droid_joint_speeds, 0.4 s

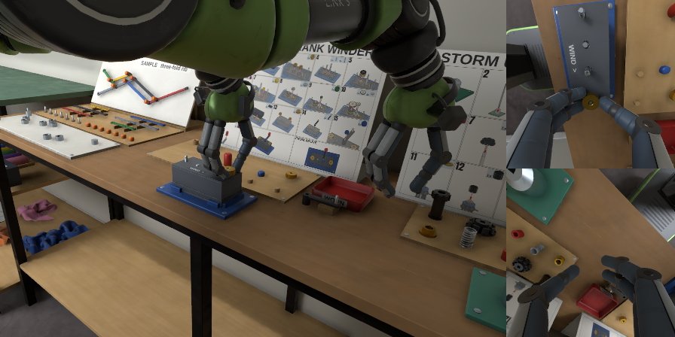R joints 11 -9 105 -25 -64 -139, 450 -334 109, 1 0 -100, -68 73 0, 31, tips 0 -25 145, 12 23 146, -12 23 146. L joints -46 -2 92 -25 -58 -139, 403 -56 74, -1 0 -100, 98 -20 -1, 19, tips 0 20 144, 12 -15 146, -12 -16 146. Torso joints 720. Base. Camera -50 -405 302, 78 51 -37, 56 -82 5

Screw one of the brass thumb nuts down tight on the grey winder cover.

[0.00, 0.00, 0.00, 0.00, 0.00, 0.00, 0.75, 0.000, 0.000, 0.000, 0.000, 0.000, 0.000, 0.000, 0.000, 0.000, -0.11, 0.38, -0.45, -0.38, -1.34, 1.93, 0.86, 0.000, 0.000, 0.000, 0.000, 0.000, 0.000, 0.000, 0.000, 0.000, 0.000, 0.000, 0.000, 0.000]
